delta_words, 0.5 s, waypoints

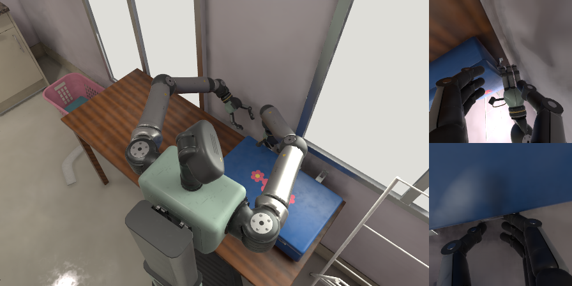R 307 1345 984, 23 97 12, -59 4 80, 26, tips 0 -34 145, 23 5 146, 0 9 147, -23 4 144. L 161 1268 1083, 62 65 -44, 78 -46 42, 58, tips 0 39 145, 23 -36 146, 0 -36 146, -23 -36 146. Base. Camera 1452, 0 80 60, 100 0 0

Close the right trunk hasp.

R left 4 down 8 near 5 tipnear 1 cw 2 tipleft 1 open 1t500500499i500506500m500500500r500500500 L open 1t500500500i500500500m500499500r500500500 B500500500
